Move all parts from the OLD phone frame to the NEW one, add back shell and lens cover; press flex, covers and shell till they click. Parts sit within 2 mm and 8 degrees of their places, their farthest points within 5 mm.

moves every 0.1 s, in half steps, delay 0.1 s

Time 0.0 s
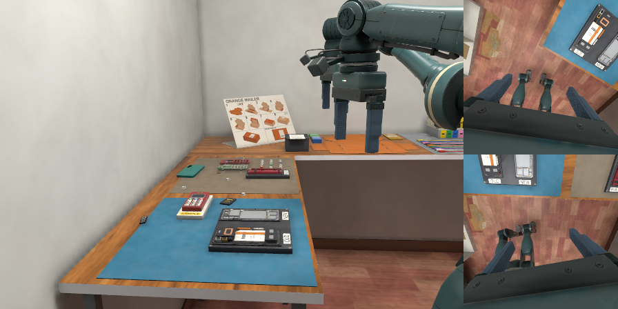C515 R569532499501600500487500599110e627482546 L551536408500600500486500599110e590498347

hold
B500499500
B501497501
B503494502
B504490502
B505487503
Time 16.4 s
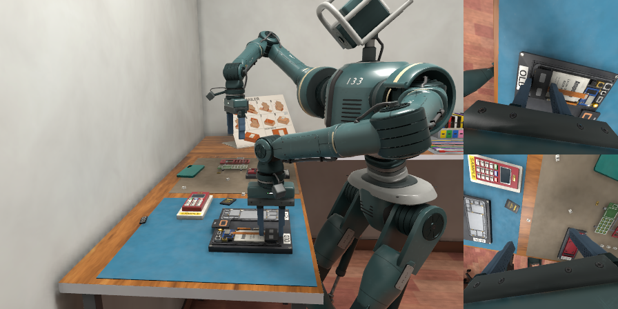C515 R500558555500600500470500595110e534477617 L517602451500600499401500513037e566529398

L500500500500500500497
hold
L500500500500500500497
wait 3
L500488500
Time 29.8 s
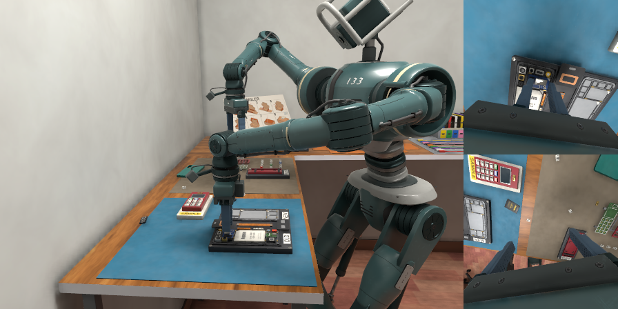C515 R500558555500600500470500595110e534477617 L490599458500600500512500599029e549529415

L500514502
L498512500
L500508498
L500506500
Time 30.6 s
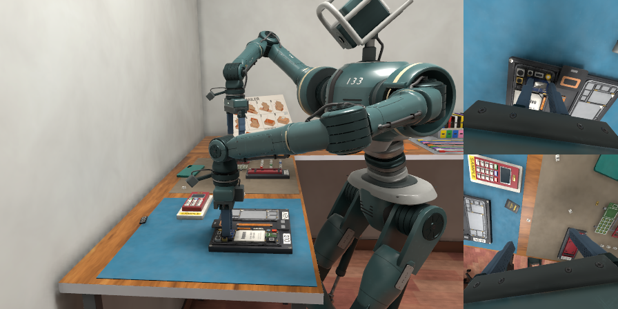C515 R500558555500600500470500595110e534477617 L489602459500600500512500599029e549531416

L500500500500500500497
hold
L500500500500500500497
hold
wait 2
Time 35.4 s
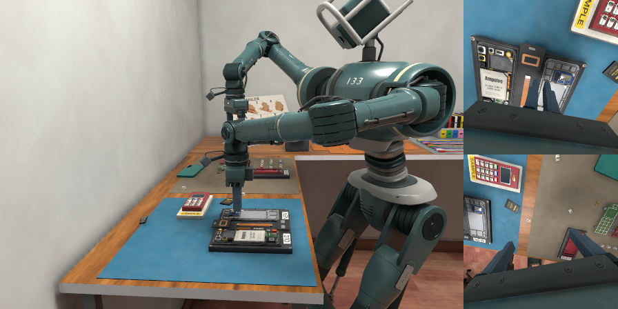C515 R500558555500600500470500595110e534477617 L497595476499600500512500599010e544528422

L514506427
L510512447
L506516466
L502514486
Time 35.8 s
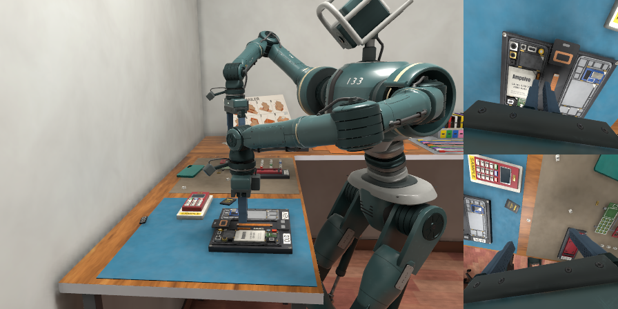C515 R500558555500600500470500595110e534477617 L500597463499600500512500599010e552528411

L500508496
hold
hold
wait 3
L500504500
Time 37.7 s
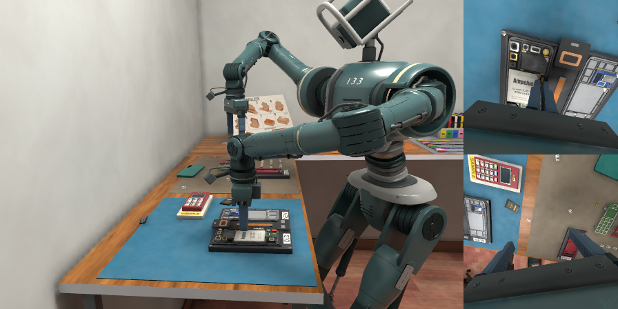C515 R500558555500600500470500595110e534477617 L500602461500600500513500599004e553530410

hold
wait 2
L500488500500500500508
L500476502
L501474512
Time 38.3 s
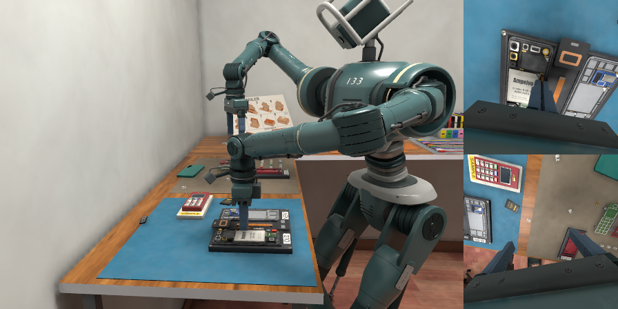C515 R500558555500600500470500595110e534477617 L500601461500600500513500599003e553530410

L501480524
L506484549e479490524
L510488572e470492537
L512494590e462494550
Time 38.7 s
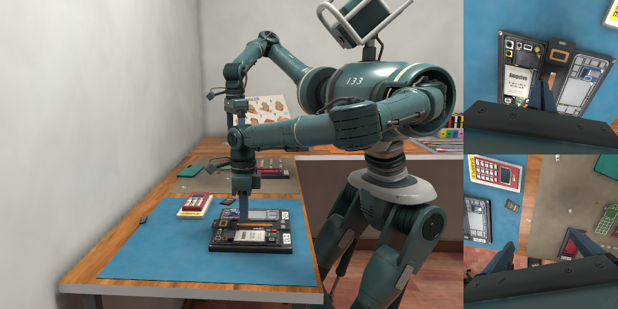C515 R500558555500600500470500595110e533477617 L501596467500600500513500599004e551527413

L513498598
L513502594
L511508580502498500500
L508512557
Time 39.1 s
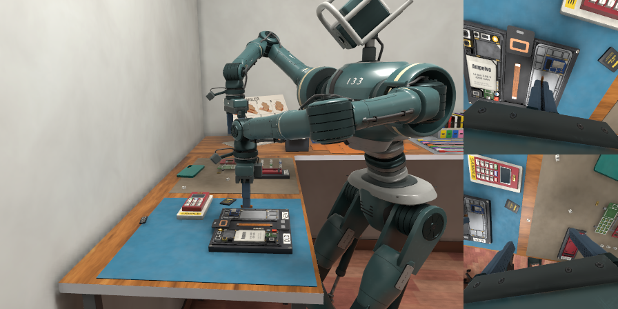C515 R500558555500600500470500595110e534477617 L504596487500600499513501599004e543527425

L504516535
L502514516
L502508504
hold
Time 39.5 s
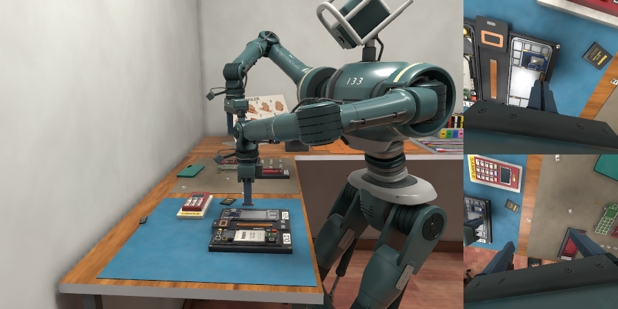C515 R500558555500600500470500595110e534477617 L505598496500600500512500599004e540529431

hold
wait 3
L498504500
L498510500
L500512500
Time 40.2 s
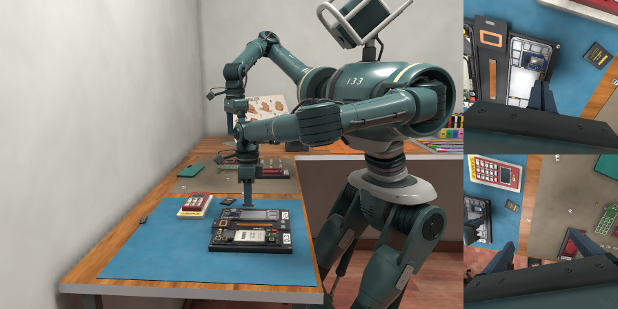C515 R500558555500600500470500595110e534477617 L505599496499600500512500599004e540530431

L502512500
L502510500
L500506500
hold
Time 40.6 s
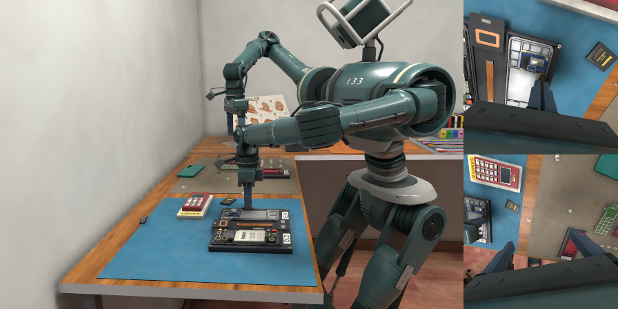C515 R500558555500600500470500595110e534477617 L505601496500600500512500599004e540531431

hold
hold
L500500500498500500510
L500500500498500500506
hold
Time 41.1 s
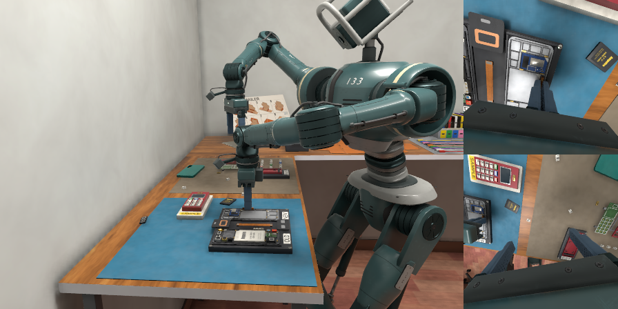C515 R500558555500600500470500595110e534477617 L505602496500600500512500599004e540531431

hold
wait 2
L500488500
L500476498
L501474488
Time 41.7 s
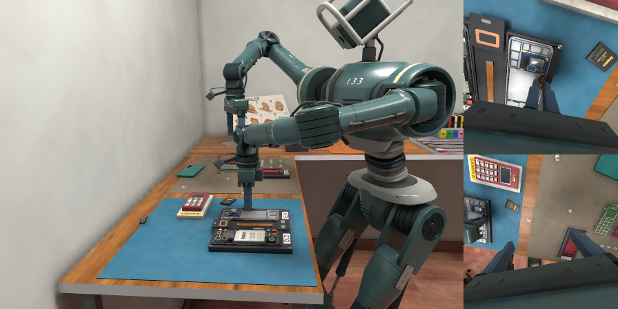C515 R500558555500600500470500595110e534477617 L505601496500600499512501599009e539531431

L503480474
L506486450
L510488427
L513492407
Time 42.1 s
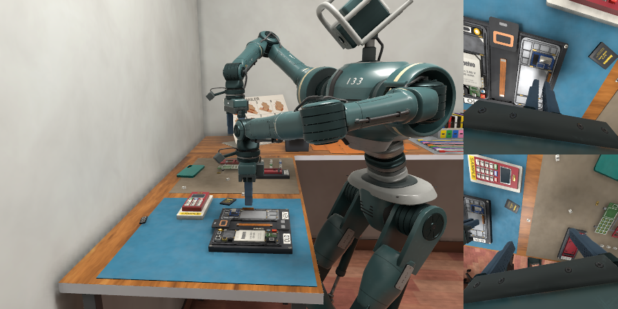C515 R500558555500600500470500595110e534477617 L506596490500600499512501599009e542528426

L514498399
L513504405
L512508417
L509512441
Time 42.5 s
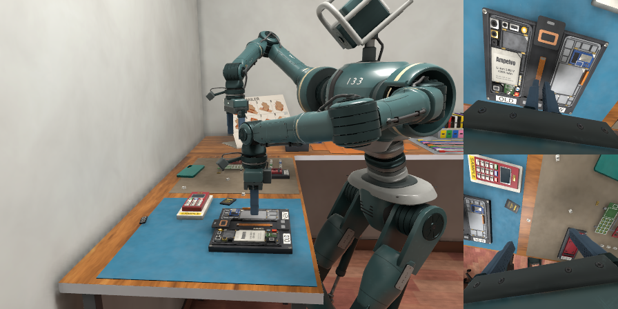C515 R500558555500600500470500595110e534478617 L508596469499600500512500599009e553527410

L504516464
L502512484
L500508496500500500500
hold
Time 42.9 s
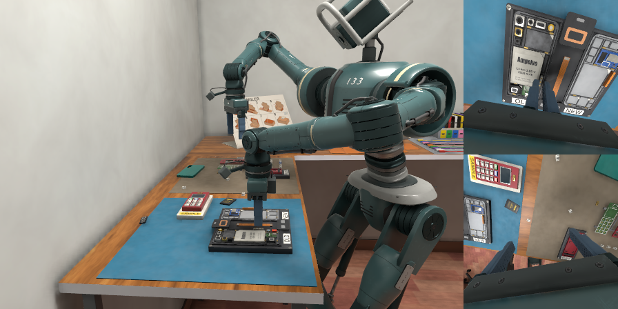C515 R500558555500600500470500595110e534478617 L510598460500600499512501599009e558527405

hold
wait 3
L500504500
L498510500
L500512500
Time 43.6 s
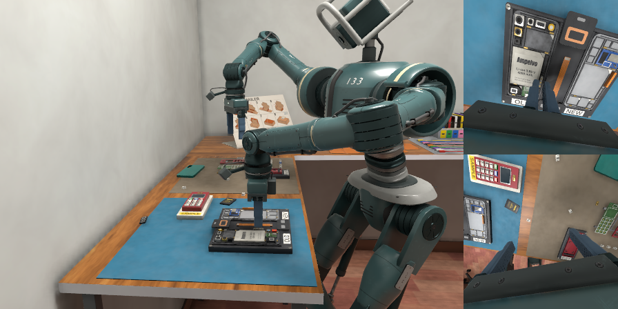C515 R500558555500600500470500595110e534477617 L510599460500600499512501599009e558528405

L500512500
L500508500
L500506500
hold
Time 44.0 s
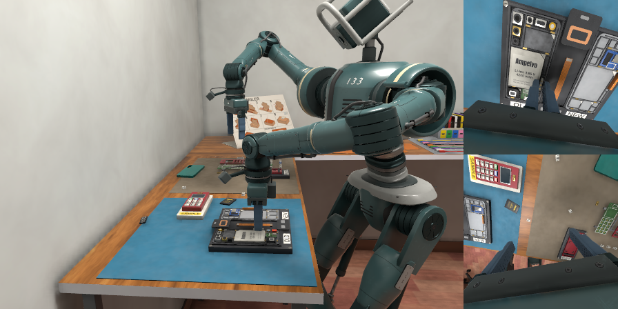C515 R500558555500600500470500595110e534477617 L510601460500600499512501599009e558529405

hold
L500500500502502500497
hold
L500500500500500500500
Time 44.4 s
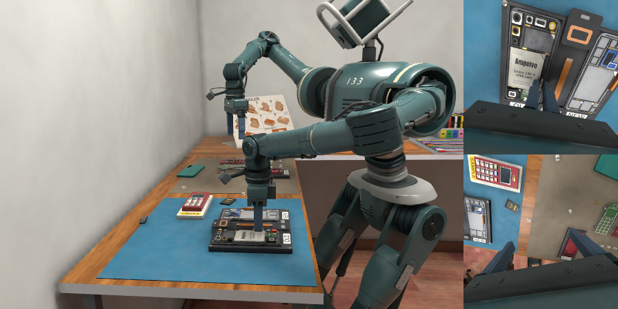C515 R500558555500600500470500595110e534477617 L510602460500600500513500599007e558529405

hold
hold
L500498500500500500497
hold
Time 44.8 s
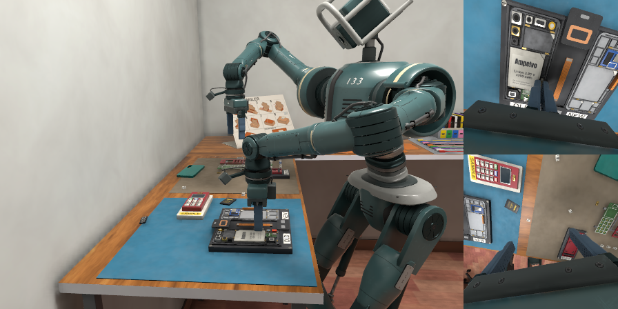C515 R500558555500600500470500595110e534477617 L510602460500600500513500599004e558529405

L500500500
L500500500500500500508
L500498500
L500488500
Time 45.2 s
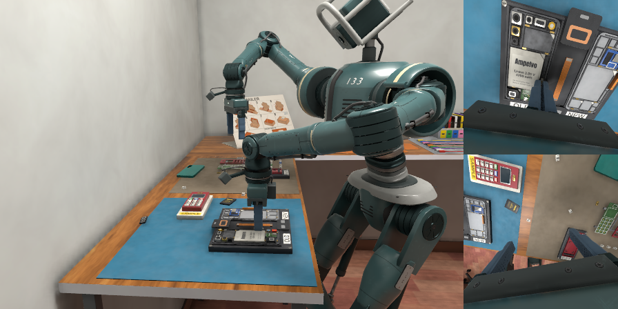C515 R500558555500600500470500595110e534477617 L510602460500600500513500599003e558529405

L500478502
L501476510
L503480525
L506484549
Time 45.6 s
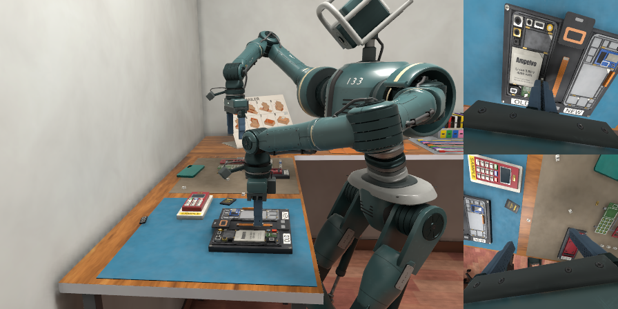C515 R500558555500600500470500595110e534477617 L510598460499600500513500599004e558528405

L510488572
L512494588e456496549
L515498598e451496561
L513502594
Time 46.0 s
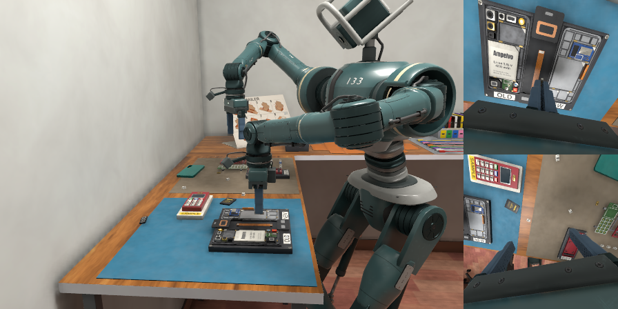C515 R500558555500600500470500595110e533477617 L512595475500600500513500599004e551527413

L511508582
L508512557
L504516533
L502512514
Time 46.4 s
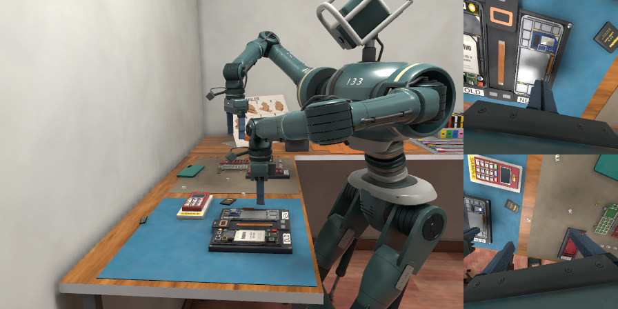C515 R500558555500600500470500595110e534478617 L514597493500600499513501599004e542528425

L502508504
hold
hold
hold
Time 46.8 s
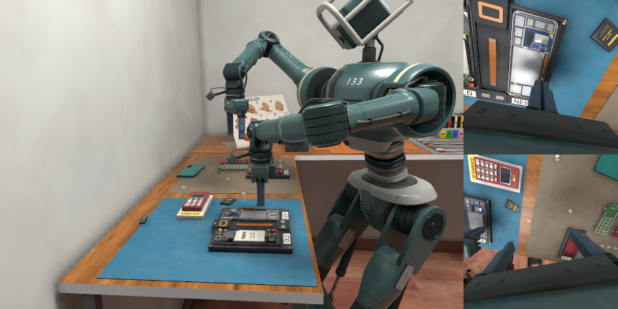C515 R500558555500600500470500595110e534478617 L514599495499600500513500599004e542529426

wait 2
L500506500500498500500
L500510500
L500512500
L500510500
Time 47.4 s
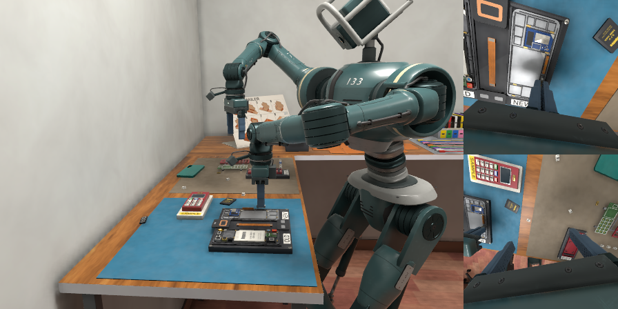C515 R500558555500600500470500595110e534478617 L514600494499600500512500599004e542530426

L500508500
L500506500
hold
hold
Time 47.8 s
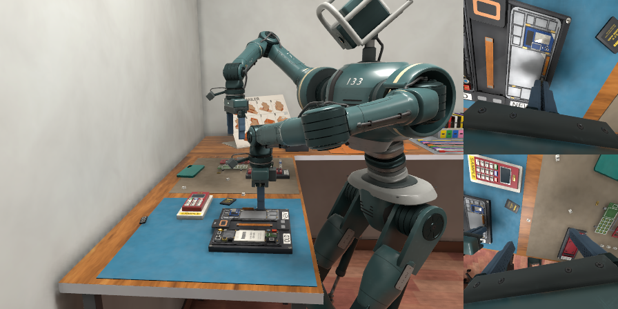C515 R500558555500600500470500595110e534478617 L514602494499600500512500599004e542531426

L500500500500500500510
L500500500500500500506
hold
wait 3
L500488500
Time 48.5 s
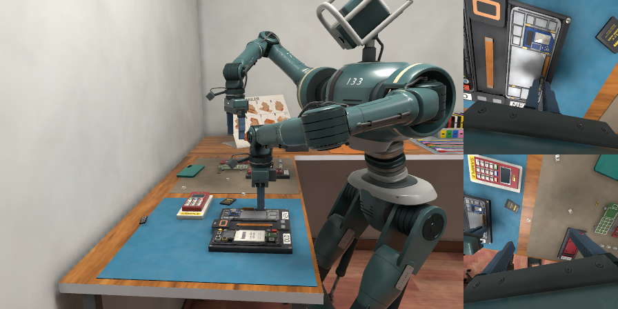C515 R500558555500600500470500595110e534478617 L514602494499600500512500599009e542531427

L498476500
L495476491
L488484479500500500508
L478488461
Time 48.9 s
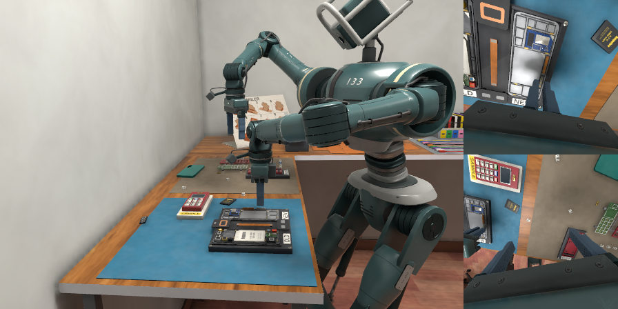C515 R500558555500600500470500595110e534478617 L514598494499600500512500599009e542529426

L468490444
L460494429
L455496420
L453498416
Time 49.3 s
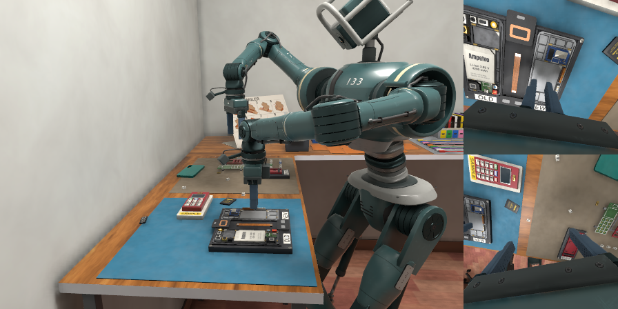C515 R500558555500600500470500595110e534478617 L507596482500600500512500599017e546527419

L451500416
L451502416
L455504418
L458506425
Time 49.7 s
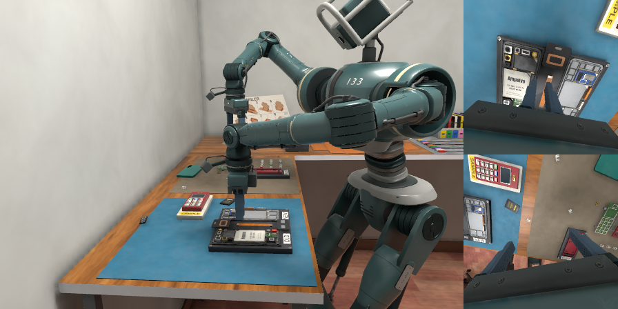C515 R500558555500600500470500595110e534478617 L497596464500600500512500599017e551527413

L465508438
L475512455
L485512472
L493510487
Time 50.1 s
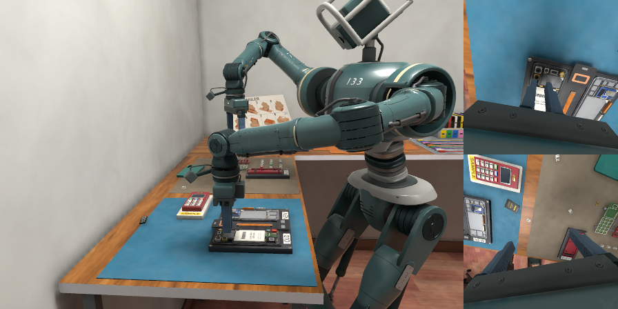C515 R500558555500600500470500595110e534478617 L490597451500600501512499599017e552528411

L498508498
hold
hold
hold
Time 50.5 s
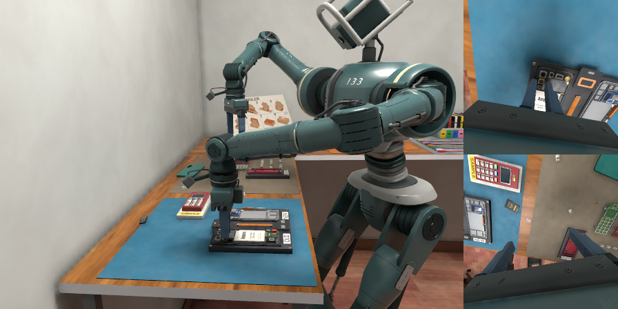C515 R500558555500600500470500595110e534478617 L489599448500600500512500599017e552529411

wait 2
L500504500500502500500
L500510500
L500512500
L500510500
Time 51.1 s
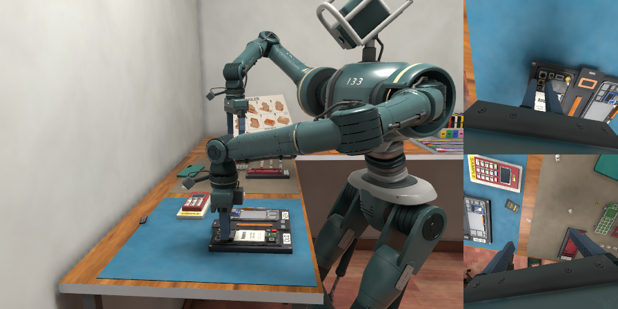C515 R500558555500600500470500595110e534478617 L488600448500600500513500599017e552530411

L500508500
L500506500
hold
hold
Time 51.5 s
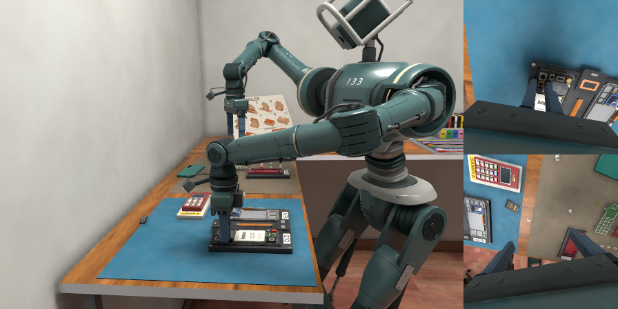C515 R500558555500600500470500595110e534478617 L488602448500600500513500599017e552531412

L500500500500500500497
hold
L500500500500500500497
hold
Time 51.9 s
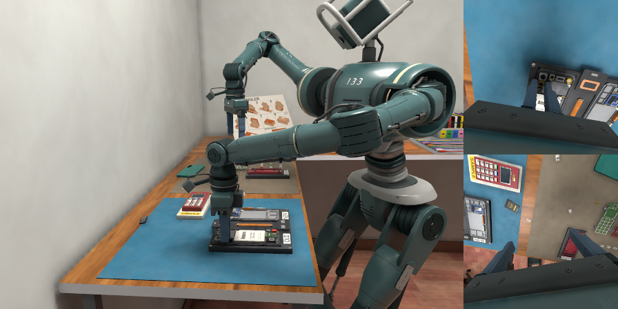C515 R500558555500600500470500595110e534478617 L488602448500600500513500599013e552531412

L500500500500500500497
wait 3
L500488500
L500476502
L501474512
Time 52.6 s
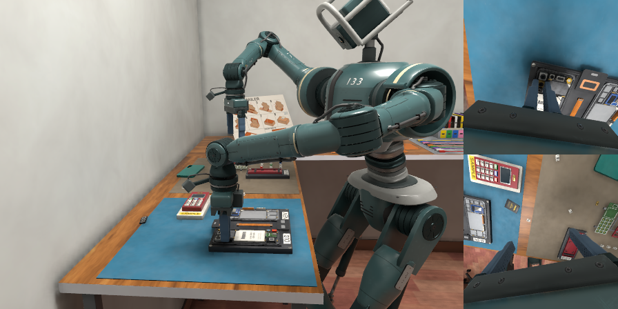C515 R500558555500600500470500595110e534478617 L488601448500600500513500599011e552530411

L503480525
L506484549
L510488572
L512494588
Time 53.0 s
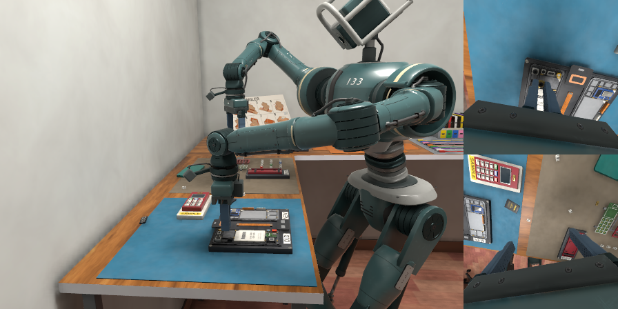C515 R500558555500600500470500595110e534478617 L489597452499600500513500599011e551528413

L513498598
L511502594
L511506582
L508512555e482500532
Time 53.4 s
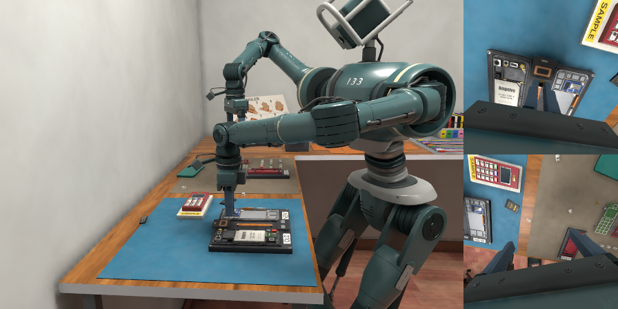C515 R500558555500600500470500595110e534478617 L492596474500600500513500599011e544528422

L504516533
L502512514
L502508504
L500504500
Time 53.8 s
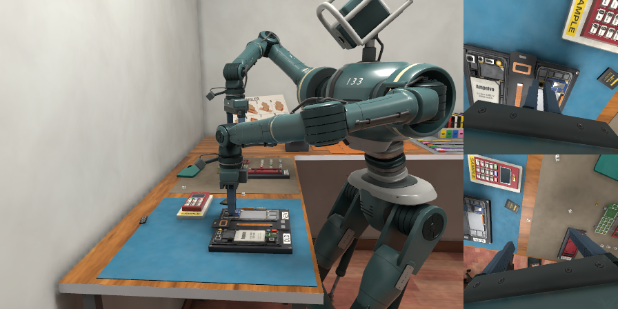C515 R500558555500600500470500595110e534478617 L493598483500600500513500599011e541529427

hold
hold
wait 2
L500504500
L500510500
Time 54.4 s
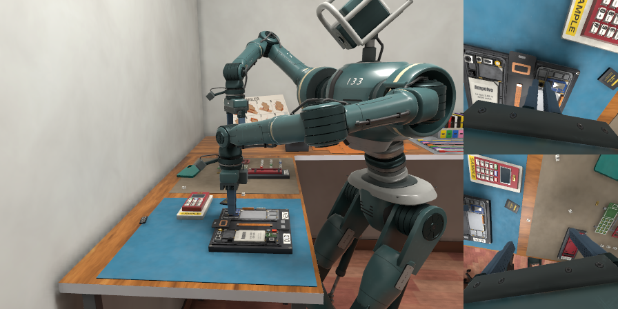C515 R500558555500600500470500595110e534478617 L493599483500600500513500599011e541529427

L500512500
L498512500
L500510500
L500506500
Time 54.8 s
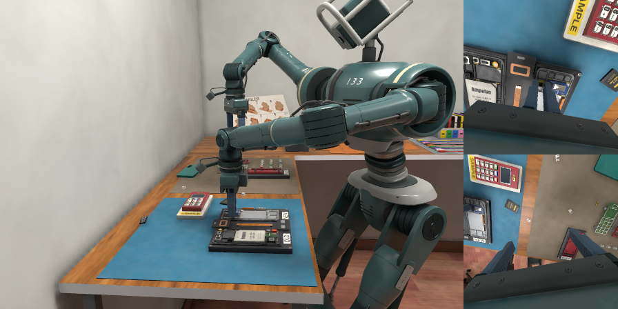C515 R500558555500600500470500595110e534478617 L493601483499600500513500599011e541531428

hold
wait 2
L500502498500500500505
hold
hold
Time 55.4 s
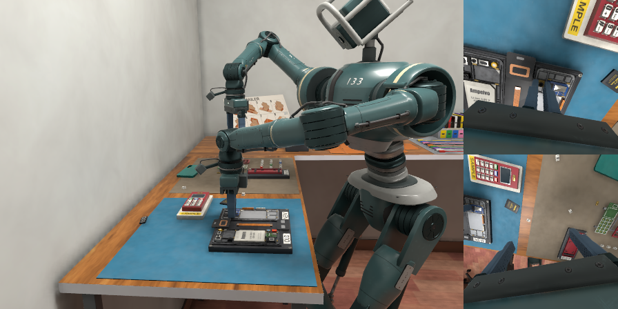C515 R500558555500600500470500595110e534478617 L493602483499600500513500599012e541531428

hold
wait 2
L500488500
L500476500
L499474490
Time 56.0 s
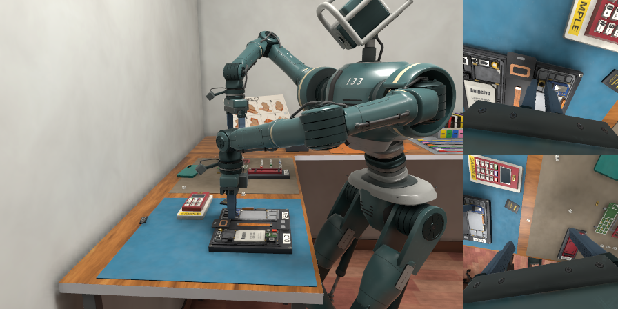C515 R500558555500600500470500595110e534478617 L493601483500600500513500599016e541531428

L499478476500500498500
L500484452500500496500
L498490427499498494500
L498494409499500494500
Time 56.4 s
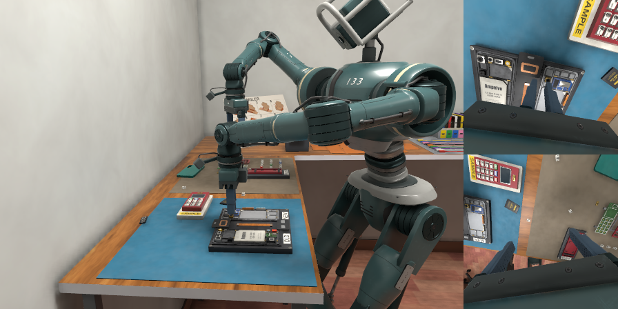C515 R500558555500600500470500595110e534478617 L493596477501600500513500599016e543528424

L498498399499500494500
L499502405499500492500
L499508417499500494500
L498512443498500496500
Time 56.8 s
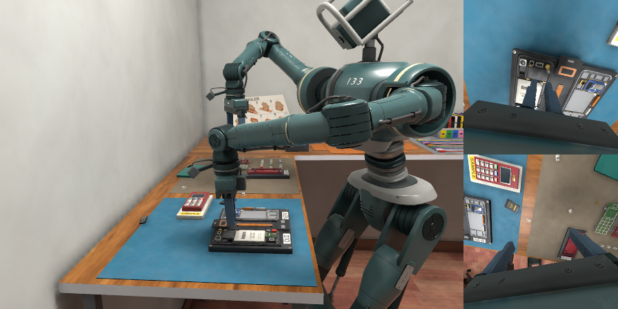C515 R500558555500600500470500595110e534478617 L492596459505600500513500599016e549527414

L500516466
L500514484
L500508496
hold
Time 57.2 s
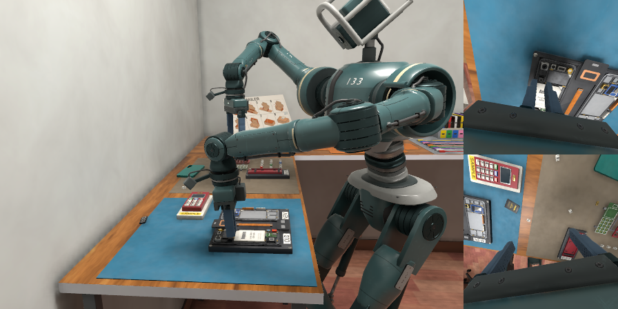C515 R500558555500600500470500595110e534478617 L492599448508600499513500599016e552529412

hold
hold
L498500500
hold
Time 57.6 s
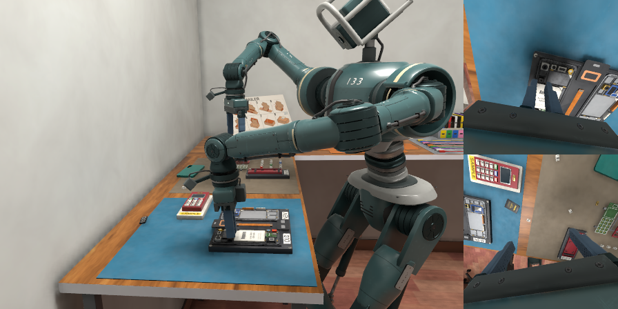C515 R500558555500600500470500595110e534478617 L492599448508600499513500599016e552529412

L500500500
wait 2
L500506500
L500510500500502498500
L500512500
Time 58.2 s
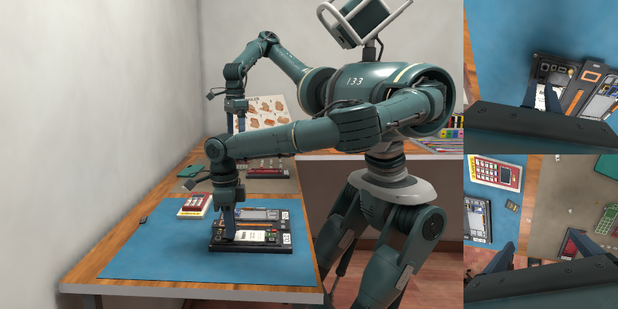C515 R500558555500600500470500595110e534478617 L492599448508600499513500599016e551529412

L500510500
L500508500
L500506500
hold
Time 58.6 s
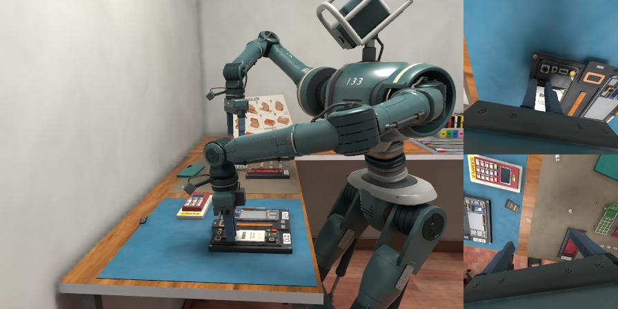C515 R500558555500600500470500595110e534478617 L492601448509600499514500599016e551530413

hold
L500500500500500500497
hold
L500500500500500500497
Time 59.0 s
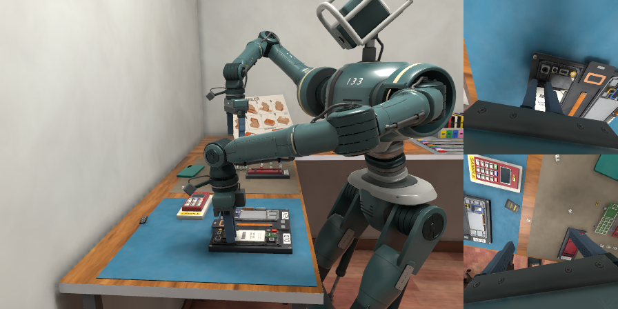C515 R500558555500600500470500595110e534478617 L492602448509600499514500599013e551531413

hold
L500500500500500500497
hold
hold
